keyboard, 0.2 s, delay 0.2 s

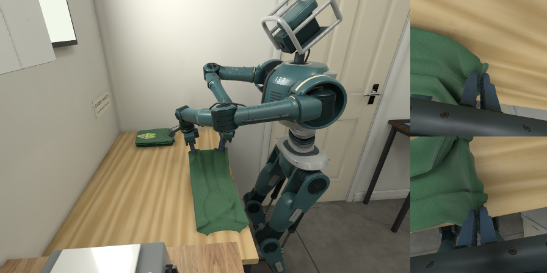R 71 545 973, -19 98 8, -13 -11 99, 7. L -68 546 960, 16 98 13, -15 -10 98, 7. Base. Camera 1458, -1 44 90, 100 2 0

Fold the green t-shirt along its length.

R> d2 r10 s12 i2 x1 L> d1 r10 s12 i2 x2
